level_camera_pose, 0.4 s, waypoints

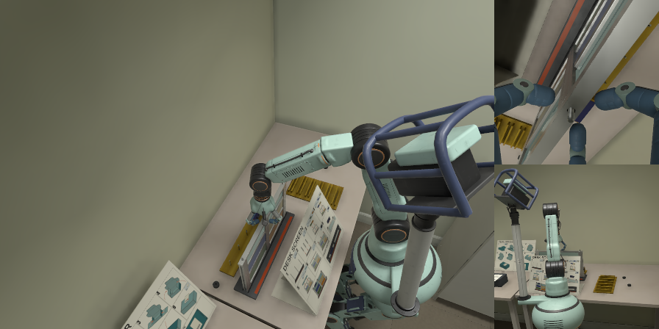R -15 1032 696, -1 100 2, -90 -1 44, 42, tips 0 -32 132, 23 15 131, -23 15 131. Base. Camera 1266, -6 72 69, 100 8 0
R496758424499600502410499544042t500500500i500500500m500500500 B500500500

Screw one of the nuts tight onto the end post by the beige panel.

R496756424499600502410499544044t500501500i503500502m498500501
